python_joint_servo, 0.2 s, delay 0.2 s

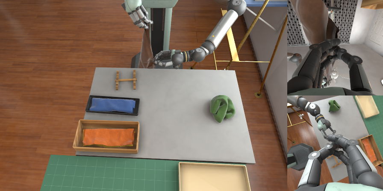R joints 128 27 -89 74 -76 32 167, 628 -47 1216, 31 53 -79, 94 -31 16, 0, tips 0 -2 144, 23 -8 143, 0 11 149, -23 -5 143. L joints 92 41 -116 87 26 33 2, 657 2 997, 19 -98 -2, 98 19 2, 0, tips 0 5 145, 23 3 143, 0 -8 149, -23 7 143. Torso joints 606. Base. Camera 1445 10 1870, -54 -6 -84, -6 100 -4
right.servo_j([2.226, 0.479, -1.549, 1.293, -1.327, 0.554, 2.907])
right.gripper.move(0.000)
right.move_thumb(0.000, -0.002, 0.144)
right.move_index(0.023, -0.008, 0.143)
right.move_middle(0.000, 0.011, 0.149)
right.move_ring(-0.023, -0.005, 0.143)
left.servo_j([1.610, 0.719, -2.032, 1.516, 0.446, 0.578, 0.030])
left.gripper.move(0.000)
left.move_thumb(0.000, 0.005, 0.145)
left.move_index(0.023, 0.003, 0.143)
left.move_middle(0.000, -0.008, 0.149)
left.move_ring(-0.023, 0.007, 0.143)
torso.move(0.606)
base.move(0.000, 0.000, 0.000)

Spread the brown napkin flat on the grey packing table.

right.servo_j([2.276, 0.497, -1.632, 1.345, -1.269, 0.589, 2.735])
right.move_thumb(0.000, 0.010, 0.137)
right.move_index(0.023, -0.008, 0.142)
right.move_middle(0.000, -0.006, 0.142)
right.move_ring(-0.023, -0.006, 0.143)
left.servo_j([1.706, 0.754, -2.104, 1.564, 0.400, 0.575, 0.014])
left.gripper.move(0.001)
left.move_thumb(0.000, -0.011, 0.136)
left.move_index(0.023, 0.004, 0.143)
left.move_middle(0.000, 0.008, 0.142)
left.move_ring(-0.023, 0.008, 0.143)
